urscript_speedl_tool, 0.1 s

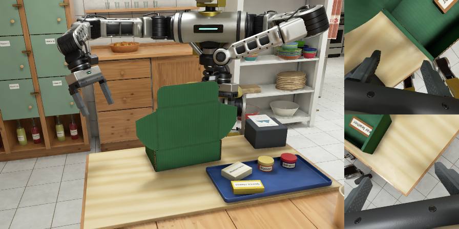R -244 308 900, 36 91 -19, -46 0 -89, 110. L 159 387 987, -5 99 -16, -74 7 66, 71. Base. Camera 1302, -1 36 93, 100 3 0

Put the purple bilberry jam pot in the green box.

speedl(in_tool([0.000, 0.000, 0.000, 0.00, 0.00, 0.00]), a=5) # right
rq_move(0) # right
speedl(in_tool([-0.054, -0.218, 0.015, 0.11, 0.24, -0.69]), a=5) # left
rq_move(90) # left
set_base([0.000, 0.000, 0.00])
